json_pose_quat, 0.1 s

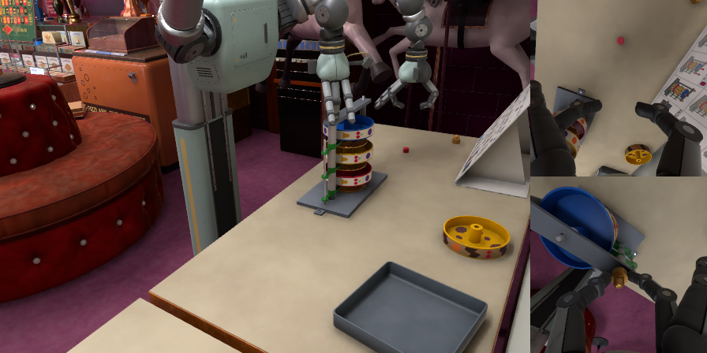R 472 -138 1062, -1 4 -100, 63 -78 -4, 22, tips 0 -20 145, 23 102 129, 0 20 147, -23 103 129. L 565 214 982, 0 0 -100, 94 34 0, 43, tips 0 31 129, 23 -102 129, 0 -30 131, -23 -103 129. Base. Camera 942 -1075 1385, -54 73 -43, 82 57 -6
{"right": {"position": [0.472, -0.138, 1.062], "rotation": [0.022, -0.942, -0.334, -0.003], "gripper": 0.022, "thumb": [0.000, -0.020, 0.145], "index": [0.023, 0.102, 0.129], "middle": [0.000, 0.020, 0.147], "ring": [-0.023, 0.103, 0.129]}, "left": {"position": [0.565, 0.214, 0.982], "rotation": [0.002, 0.576, 0.817, -0.001], "gripper": 0.043, "thumb": [0.000, 0.031, 0.129], "index": [0.023, -0.102, 0.129], "middle": [0.000, -0.030, 0.131], "ring": [-0.023, -0.103, 0.129]}, "base": [0.000, 0.000, 0.000]}

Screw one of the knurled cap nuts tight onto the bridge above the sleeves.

{"right": {"position": [0.471, -0.140, 1.062], "rotation": [0.022, -0.994, -0.104, 0.002], "gripper": 0.006, "thumb": [0.000, -0.017, 0.145], "middle": [0.000, 0.013, 0.145], "ring": [-0.023, 0.102, 0.129]}, "left": {"position": [0.564, 0.214, 0.982]}}
